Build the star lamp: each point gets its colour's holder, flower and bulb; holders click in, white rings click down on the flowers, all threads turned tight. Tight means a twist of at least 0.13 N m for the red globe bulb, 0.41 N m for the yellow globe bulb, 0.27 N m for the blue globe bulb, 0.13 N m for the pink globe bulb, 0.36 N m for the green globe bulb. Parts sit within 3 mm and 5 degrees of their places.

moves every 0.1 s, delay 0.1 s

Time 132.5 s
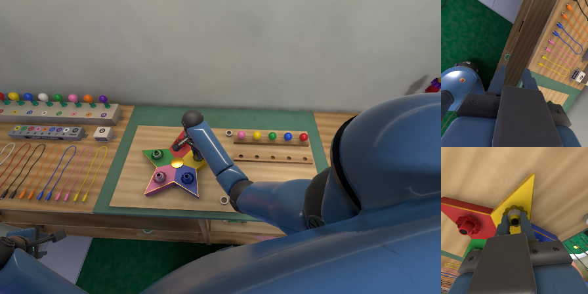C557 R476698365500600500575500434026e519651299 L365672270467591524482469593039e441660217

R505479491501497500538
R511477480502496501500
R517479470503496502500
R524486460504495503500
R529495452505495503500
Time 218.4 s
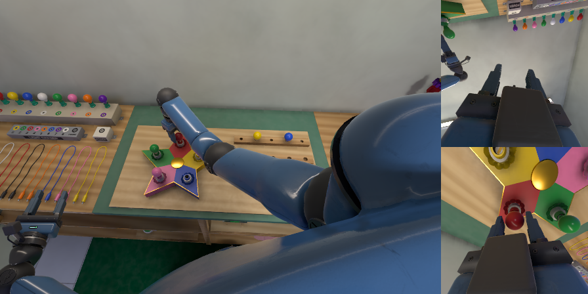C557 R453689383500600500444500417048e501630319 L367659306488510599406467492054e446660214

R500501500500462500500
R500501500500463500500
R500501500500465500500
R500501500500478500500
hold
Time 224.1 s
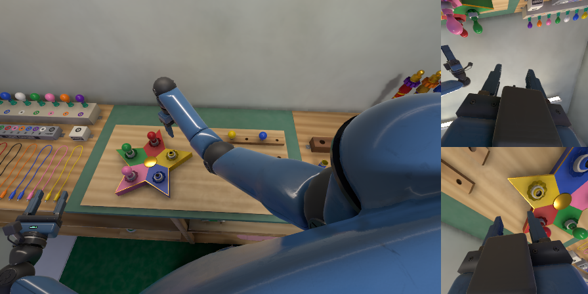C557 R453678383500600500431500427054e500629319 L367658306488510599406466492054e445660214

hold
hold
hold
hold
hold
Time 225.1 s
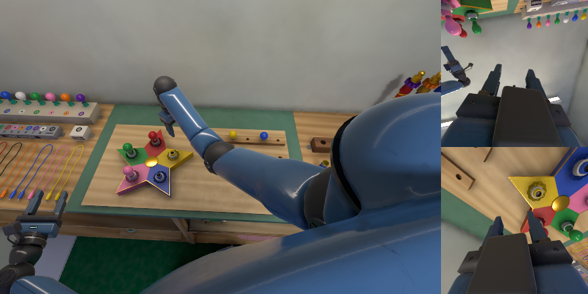C557 R455676384500600500443501418061e502630319 L367659306488510599406467492054e446660214

R525495505500470500500
R532498506500466500500
R536501507500463500500
R538503507500460500500
R539504508499459499500
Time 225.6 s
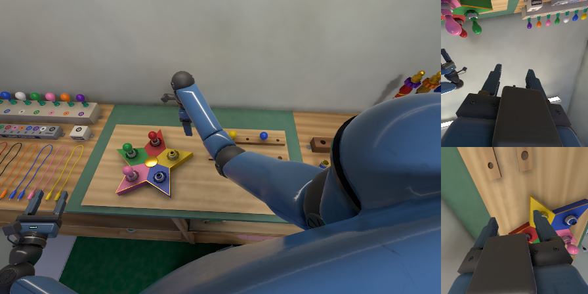C557 R473675387499600501506501400078e511636319 L367659306488510599406467493054e446660214

R539505508500457499500
R538506507500456500500
R538508507500456500500
R537509508500456499500
R537512507500456499500
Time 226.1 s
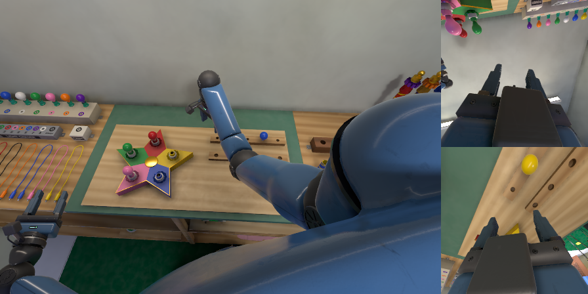C557 R494678391500600500578500438078e521640319 L367659306488510599406467493054e446660214

R536514507500457500500
R535517507500459500500
R533520506500462500500
R526521505500465500500
R518521503500468499500
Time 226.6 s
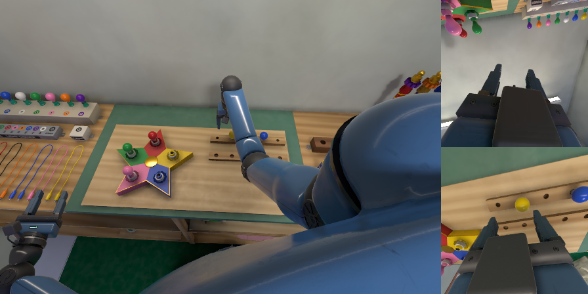C557 R512687395499600500600501508078e529642318 L367659306488510599406467493054e446660214

R510518502501472499500
R503513501501477500500
R501507500500487500500
R500502500500496500500
hold
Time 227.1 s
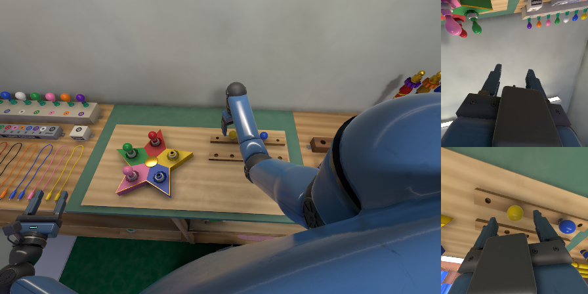C557 R515693395500600500591500541078e531642317 L367659306488510599406467492054e446660214

hold
R501516499500500500460
R502530499500500499460
R501526499500500499460
R500514500
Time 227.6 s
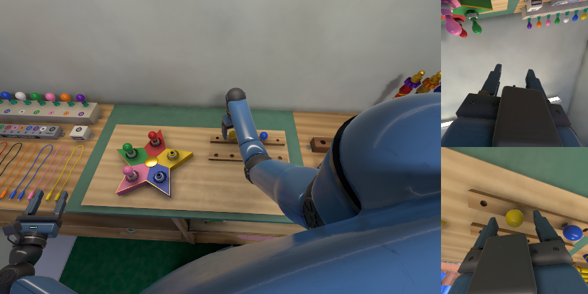C557 R515702395501600500591500541070e531643317 L367659306488510599406467492054e446660214

R500506500500500500460
R500502500500500500473
hold
R500501500
hold
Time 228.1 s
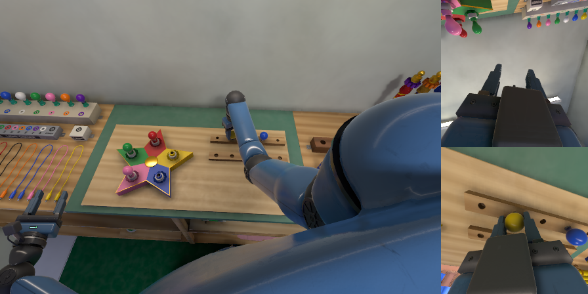C557 R515703395501600500591499541038e531643317 L367659306488510599406467492054e446660214

hold
hold
R500496500 L510499504501501500500
R500490500500499500500 L520496509503502500500
R500484500500491501500 L527492513505502501500
R500479499500481501500 L533488516506502501500
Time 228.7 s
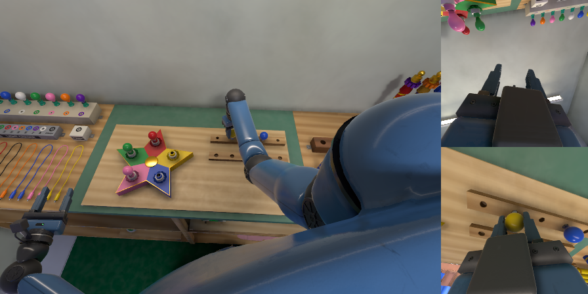C557 R515698395500600500589500547038e531643317 L375657310490506599406466493054e449660212

R496474498500475500500 L542484519508503499500
R490471496500472500500 L548483521509503498500
R482472492500468500500 L549483521510502497500
R475477489500465499500 L547483520510502496500
R470485487500463499500 L544485520509501495500
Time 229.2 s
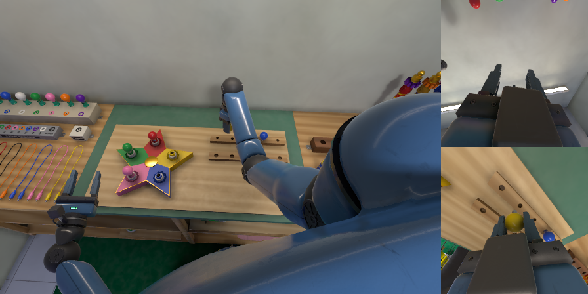C557 R507684392500600501549499587038e527643316 L400647321494490599404472492054e455659203

R466492486499462500500 L541489520508500493500
R465498486499459500500 L539494520506500491500
R465500486500458500500 L537500521504499490500
R465501485500457501500 L536508521501498489500
R465501485500456501500 L534515522499498489500
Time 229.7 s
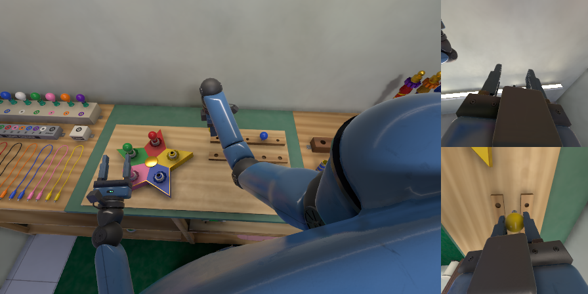C557 R488681384500600500473500596038e520643313 L421645333489483598401490487054e451659199

R465501485500456500500 L533523522496497490500
R465501485500456500500 L534531522493497490500
R465501486500456500500 L535539522490497491500
R465501486500457500500 L536547521488497493500
R465502485500459501500 L535554518486498495500
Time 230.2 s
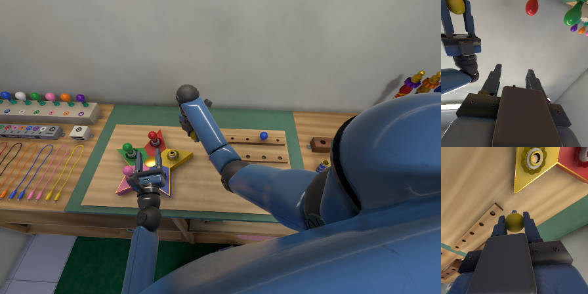C557 R469681376501600500410500543038e511642311 L441662345481500598402505481054e446660208

R465501485500460501500 L533559515484498497500
R465500485500462500500 L524560509483497498500
R466501485500465500500 L514556503484497499500
R471504487500468500500 L504545498487497500500
R477506491500470500500 L499531496491498501500
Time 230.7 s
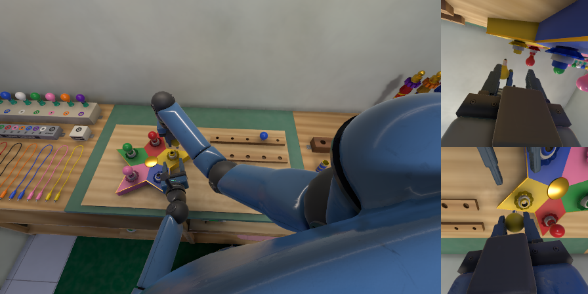C557 R450682368500600500403500474038e502638309 L451691349476527593403502474054e448660218

R486509494500473500500 L499516497
R494510497500478501500 L500506499
R499507499500488501500 L500502500
hold
L500500500500499500500
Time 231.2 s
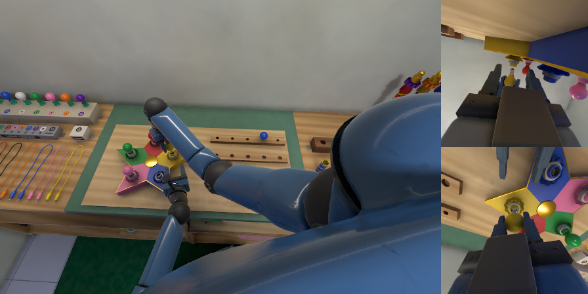C557 R446685366500600500417500445038e501638308 L451695349475531592403500474054e448660219

hold
hold
R499502500
R499505501499499499500
R499508501
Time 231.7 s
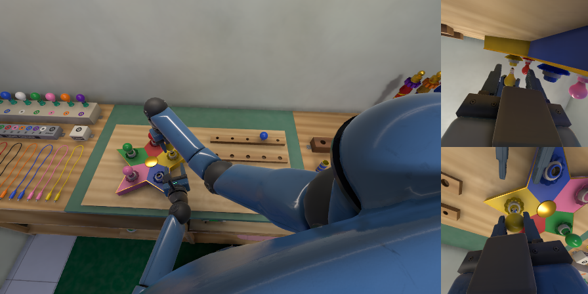C557 R446686366500600500417500444038e500637309 L451695349474531592404500473054e448660219

R500511501500500500500
R500512500
R501510499500504500500
R500506500500524500500
R500504500500545500500
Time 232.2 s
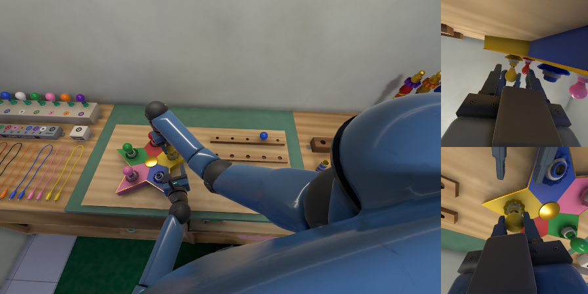C557 R446690367500600500409500458038e500637309 L451695349474531592404500473054e448660219

R501504500500554500500
R501504500500556500500
R501504500500556500500
R500504500500556500500
R500504500500556500500
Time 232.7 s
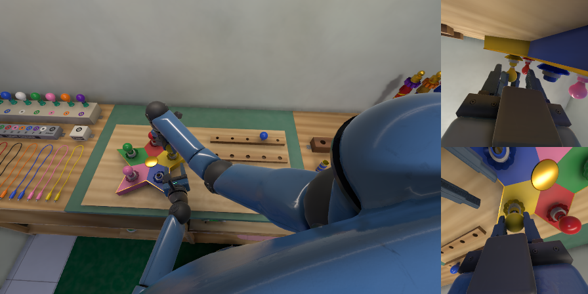C557 R446690367500600500418500557038e500638309 L451695349474531592404500473054e448660219

R500504500500556501500
R500504499500556501500
R500504499500556500500
R500504500500556500500
R500504500500556501500
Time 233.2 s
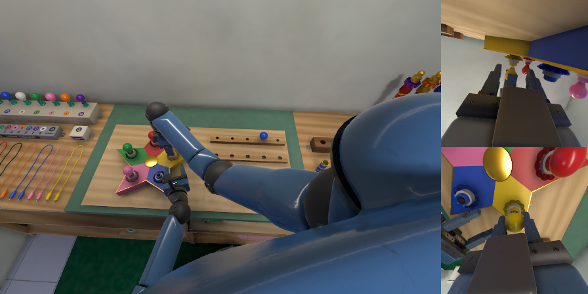C557 R446690367500600500510500600038e501638308 L451695349474531592404500473054e448660219

R500503500500556501500
R500503500500556500500
R500503500500557500500
R500503500500557500500
R499502500500556500500
